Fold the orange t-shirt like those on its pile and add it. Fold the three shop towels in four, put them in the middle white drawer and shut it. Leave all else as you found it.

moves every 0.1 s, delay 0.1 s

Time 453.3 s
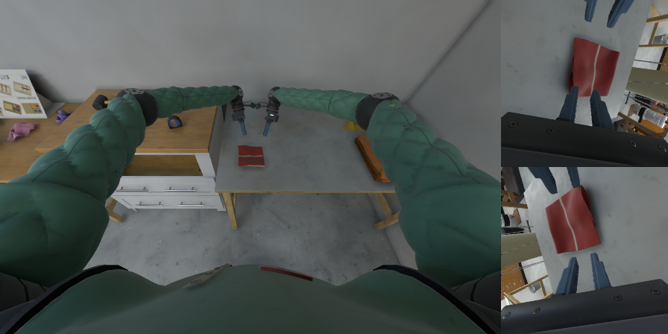C554 R526669427474581448500554584022e604582355 L497668427522582447500446416021e415581358 E500553

R514473503512500500500 L504476503511501501500
R506487501505500500505 L501489501504500500506
L499498499501500500500
L498499499500500500497
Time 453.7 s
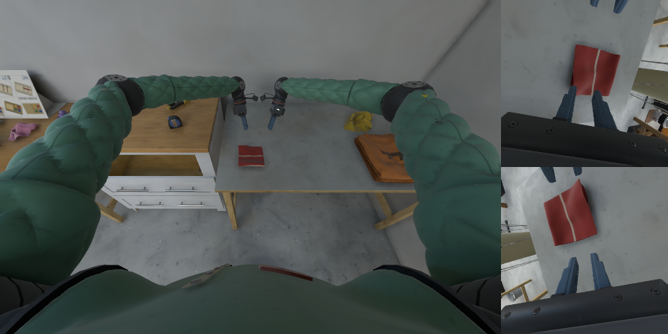C554 R531660429474588460500542591022e617572352 L498660429521589459500458409027e408571358 E500553

hold
R499497498500500500497 L499498498
hold
hold
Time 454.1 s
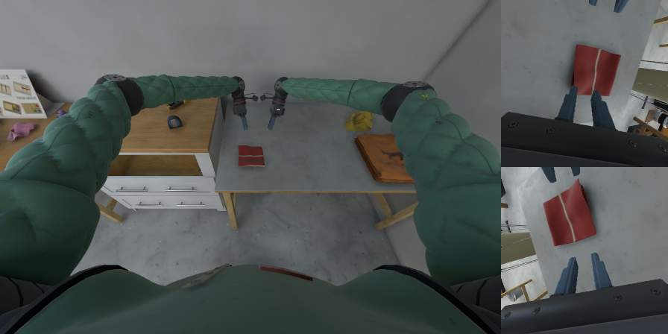C554 R531660428474588460500542591024e618572351 L498660429521589459500458409024e408571357 E500553

hold
R500499499
hold
hold
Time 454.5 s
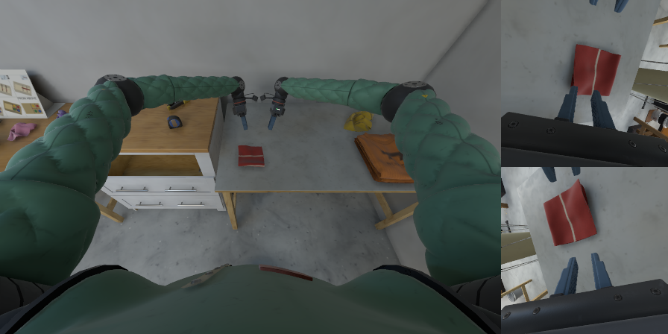C554 R531660429474588460500542591024e617572352 L498660429521589459500458409024e408571358 E500553

R499498498
L499497498
L498497498
hold
hold
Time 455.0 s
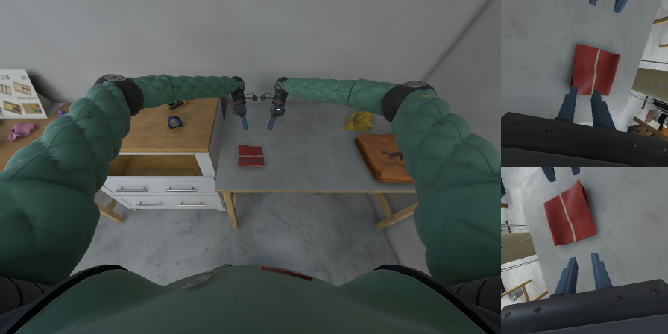C554 R531660428474588460500542591024e618572352 L498660429521589459500458409024e408571358 E500553

hold
B500497500
B500490500
B500481500
